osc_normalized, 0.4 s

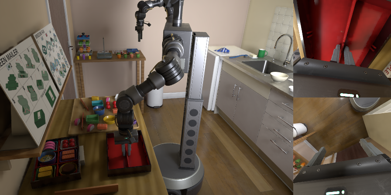R 365 -483 348, 0 0 -100, 0 100 0, 110. L 264 705 25, 0 0 -100, 96 29 0, 15. Base. Camera 78 1567 753, 9 -90 -43, -99 -11 2

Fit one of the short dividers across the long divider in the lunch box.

[0.000, 0.000, 0.000, 0.000, 0.000, 0.000, -1.00, 0.007, -0.015, 0.109, 0.000, 0.000, 0.000, 0.73, 0.000, 0.000, 0.000]
